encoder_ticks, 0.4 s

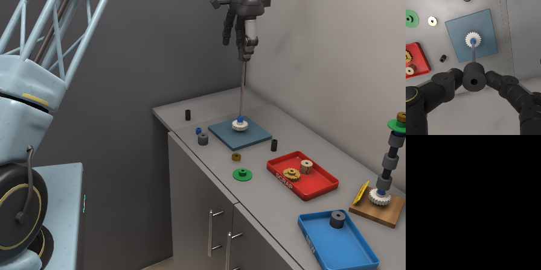R joints -57 43 -18 65 13 73 -51, 619 602 1088, 1 1 -100, -1 100 1, 25, tips 0 -24 176, 30 94 176, 0 24 178, -30 94 176. Torso joints 480. Camera 276 -498 1514, 17 83 -53, 98 -20 1
1402,2537,1842,2792,2196,2876,1470,25,0,-24,176,30,94,176,0,24,178,-30,94,176,480

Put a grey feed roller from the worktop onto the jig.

1373,2539,1831,2875,2174,2757,1484,10,0,-17,174,30,94,177,0,12,174,-30,94,176,480
